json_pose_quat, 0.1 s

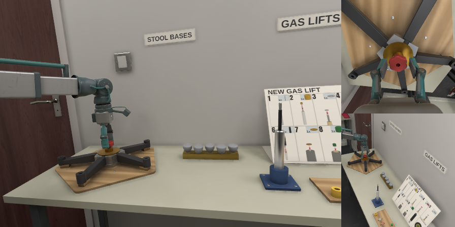R 367 -576 96, 0 0 -100, -94 34 0, 55. Base. Camera -498 -563 343, 93 -32 -17, -33 -94 -7
{"arm": {"position": [0.367, -0.576, 0.096], "rotation": [0.001, 0.575, -0.818, 0.000], "gripper": 0.055}, "base": [0.000, 0.000, 0.000]}

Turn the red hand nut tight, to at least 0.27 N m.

{"arm": {"position": [0.367, -0.575, 0.096], "rotation": [0.001, 0.774, -0.633, 0.000]}}
